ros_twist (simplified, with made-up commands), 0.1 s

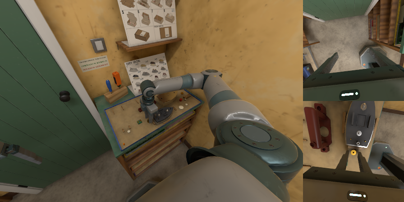R 468 -260 51, 0 0 -100, -100 2 0, 36. L 496 345 142, 0 0 -100, 0 -100 0, 128. Base. Head -34 44. Camera 123 -46 621, 59 -40 -70, -56 -83 0

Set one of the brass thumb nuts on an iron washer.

right_twist: {linear: {x: -0.002, y: 0.000, z: -0.042}, angular: {x: 0.00, y: 0.00, z: 0.00}}
right_gripper: {position: 0.036}
left_twist: {linear: {x: 0.000, y: 0.000, z: 0.000}, angular: {x: 0.00, y: 0.00, z: 0.00}}
left_gripper: {position: 0.128}
cmd_vel: {linear: {x: 0.000, y: 0.000}, angular: {z: 0.00}}
head: {pan: 0.00, tilt: 0.00}
